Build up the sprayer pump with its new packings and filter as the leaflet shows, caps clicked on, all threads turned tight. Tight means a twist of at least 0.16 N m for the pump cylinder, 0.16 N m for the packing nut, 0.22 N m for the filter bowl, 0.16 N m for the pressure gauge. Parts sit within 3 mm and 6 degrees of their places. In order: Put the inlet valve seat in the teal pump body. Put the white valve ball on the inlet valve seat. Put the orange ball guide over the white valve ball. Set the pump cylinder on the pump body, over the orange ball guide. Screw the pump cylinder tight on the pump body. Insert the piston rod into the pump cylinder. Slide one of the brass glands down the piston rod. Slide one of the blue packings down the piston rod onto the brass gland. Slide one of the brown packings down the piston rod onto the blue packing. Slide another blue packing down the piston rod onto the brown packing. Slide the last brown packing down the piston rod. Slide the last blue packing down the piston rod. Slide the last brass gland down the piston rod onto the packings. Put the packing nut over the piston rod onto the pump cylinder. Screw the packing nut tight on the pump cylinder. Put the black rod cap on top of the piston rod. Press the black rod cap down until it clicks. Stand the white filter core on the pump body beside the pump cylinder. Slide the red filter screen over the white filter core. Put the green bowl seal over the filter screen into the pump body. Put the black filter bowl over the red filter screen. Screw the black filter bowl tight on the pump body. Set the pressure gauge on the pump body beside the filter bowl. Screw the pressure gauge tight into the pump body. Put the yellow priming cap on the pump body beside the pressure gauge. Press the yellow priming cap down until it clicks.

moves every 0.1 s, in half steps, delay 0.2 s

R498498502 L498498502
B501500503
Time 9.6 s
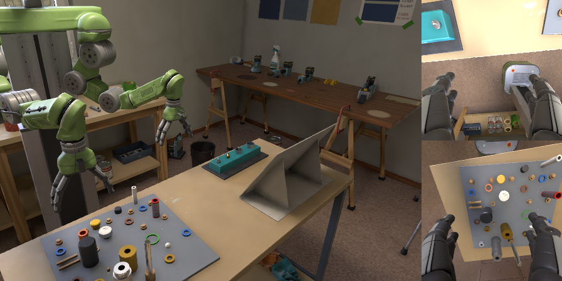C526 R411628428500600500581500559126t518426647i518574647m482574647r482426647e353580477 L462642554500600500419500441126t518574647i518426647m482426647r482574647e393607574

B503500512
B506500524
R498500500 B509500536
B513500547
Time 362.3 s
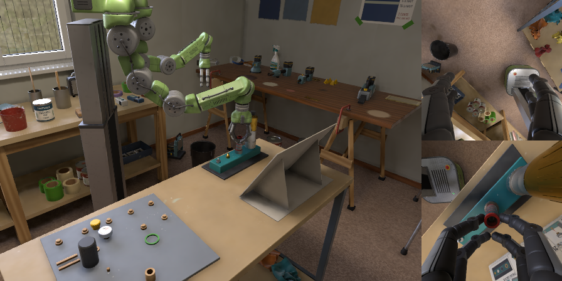C526 R537652571500600500600500500021t518482647i518519647m482506643r482490644e461606563 L493626725500600500504500400126t518574647i518426647m482426647r482574647e437590679

hold
R498506498
R498512498
R496514500
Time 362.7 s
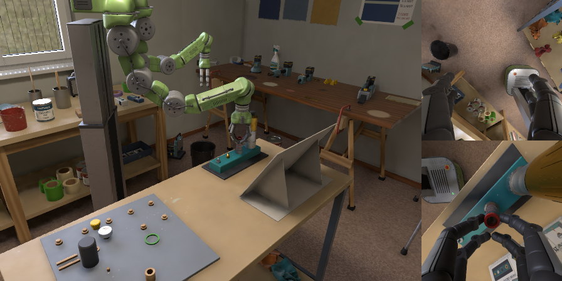C526 R537653571500600500600500500021t518482647i518519647m482506643r482490644e461607563 L493626725500600500504500400126t518574647i518426647m482426647r482574647e437590679

R498510500
Ri499490497
R498500498i499490497
R496500498i499490497
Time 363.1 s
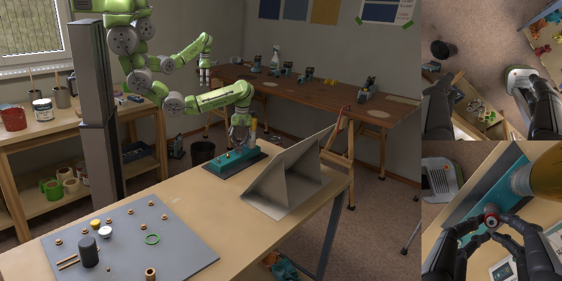C526 R537655571500600500600500500021t518482647i518519647m482506643r482490644e461607563 L493626725500600500504500400126t518574647i518426647m482426647r482574647e437590679

Rt501507498i498490497
Rt501505498i499492498
Rt500502499i500497499
Rt499499500i500501500
Rt499499500m500502500r500498500
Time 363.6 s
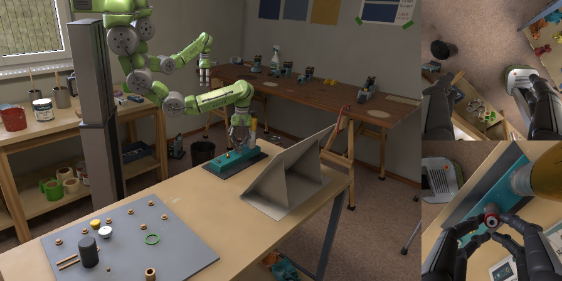C526 R537655571501600500600499500021t518482647i518519647m482506643r482490644e461607563 L493626725500600500504500400126t518574647i518426647m482426647r482574647e437590679

Rt500498500i500502500m500503500r500497500
Rt500498500i500502500m500504500r500496500
Rt500495500i500506500m500509501r500492501
Ri500505500m500512502r500490502
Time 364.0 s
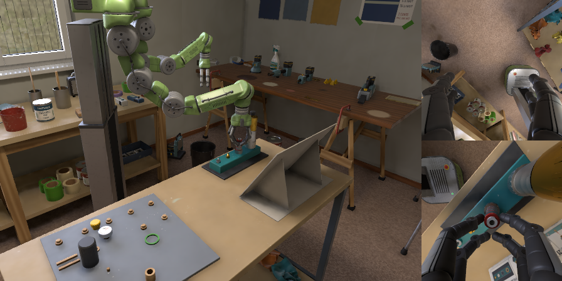C526 R537655571500600500600500500025t518480647i518521647m482508643r482489644e461607563 L493626725500600500504500400126t518574647i518426647m482426647r482574647e437590679

Ri500502500m500512503r500491502
Rm500509502r500494502
Rr500496501
hold
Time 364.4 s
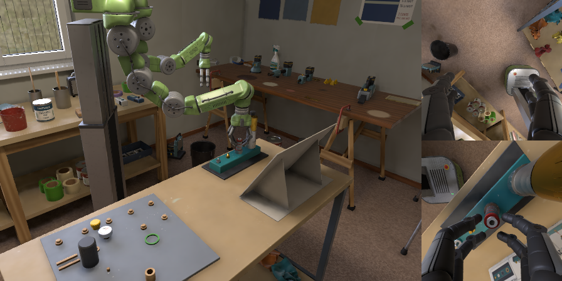C526 R537656571500600500600500500034t518476647i518526647m482519645r482480645e461607563 L493626725500600500504500400126t518574647i518426647m482426647r482574647e437590679

hold
R497478490t500495500i500504500m500506501r500494501
R496458478t500494500i500506500m500507501r500493501
R492448447m500506500r500494500
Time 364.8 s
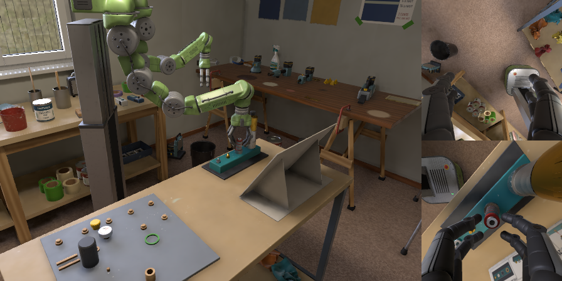C526 R536655571500600500600500500034t518475647i518525647m482524646r482476646e461607563 L493626725500600500504500400126t518574647i518426647m482426647r482574647e437590679

R487452415
R481464390
R474478377m500501500
R469488373500502502500
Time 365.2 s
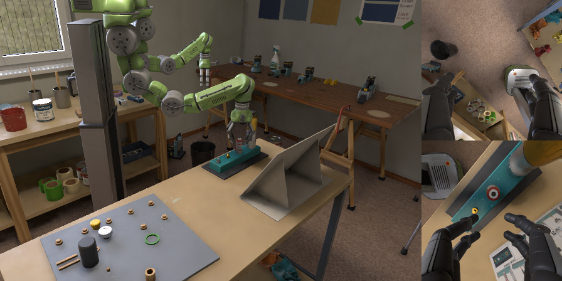C526 R535646561501600500600499500045t518470647i518530647m482530647r482470647e461605559 L493626725500600500504500400126t518574647i518426647m482426647r482574647e437590679

R465494373
R458502376
R454504378498500500500
R448508381
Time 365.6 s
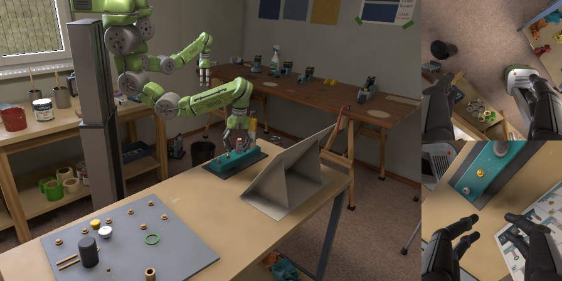C526 R529643532500600501600500499045t518470647i518531647m482531647r482469647e457604550 L493626725500600500504500400126t518574647i518426647m482426647r482574647e437590679

R446508383
R439512386
R435514388
R431516392
